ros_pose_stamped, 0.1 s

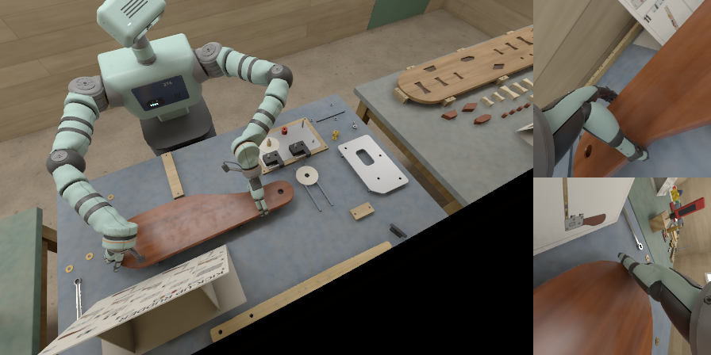R 615 -276 30, -29 17 -94, 1 -98 -18, 0, tips 56 80 67, 19 69 89, 4 71 94. L 634 177 48, 0 0 -100, -100 -1 0, 81, tips 13 11 102, 17 -96 99, 3 -96 100. Base. Camera 1007 71 845, -48 19 -85, 40 91 -3
right_pose: {position: {x: 0.6154, y: -0.2756, z: 0.0297}, orientation: {x: -0.985, y: -0.017, z: 0.145, w: 0.090}}
right_gripper: {position: 0.0000}
right_thumb: {thumb_x: 0.0557, thumb_y: 0.0796, thumb_z: 0.0674}
right_index: {index_x: 0.0192, index_y: 0.0687, index_z: 0.0886}
right_middle: {middle_x: 0.0042, middle_y: 0.0706, middle_z: 0.0935}
left_pose: {position: {x: 0.6339, y: 0.1768, z: 0.0482}, orientation: {x: 0.710, y: -0.704, z: -0.001, w: 0.001}}
left_gripper: {position: 0.0806}
left_thumb: {thumb_x: 0.0127, thumb_y: 0.0106, thumb_z: 0.1022}
left_index: {index_x: 0.0171, index_y: -0.0962, index_z: 0.0990}
left_middle: {middle_x: 0.0033, middle_y: -0.0963, middle_z: 0.0996}
base: {forward: 0.0000, left: 0.0000, turn_left: 0.000}

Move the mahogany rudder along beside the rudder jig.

right_pose: {position: {x: 0.6155, y: -0.2749, z: 0.0511}, orientation: {x: -0.985, y: -0.019, z: 0.146, w: 0.086}}
right_thumb: {thumb_x: 0.0558, thumb_y: 0.0785, thumb_z: 0.0684}
right_index: {index_x: 0.0187, index_y: 0.0666, index_z: 0.0876}
right_middle: {middle_x: 0.0042, middle_y: 0.0705, middle_z: 0.0936}
left_pose: {position: {x: 0.6341, y: 0.1752, z: 0.0715}, orientation: {x: 0.710, y: -0.704, z: -0.002, w: 0.002}}
left_gripper: {position: 0.0798}
left_thumb: {thumb_x: 0.0156, thumb_y: -0.0124, thumb_z: 0.1052}
left_index: {index_x: 0.0174, index_y: -0.0808, index_z: 0.1032}
left_middle: {middle_x: 0.0033, middle_y: -0.0904, middle_z: 0.1006}
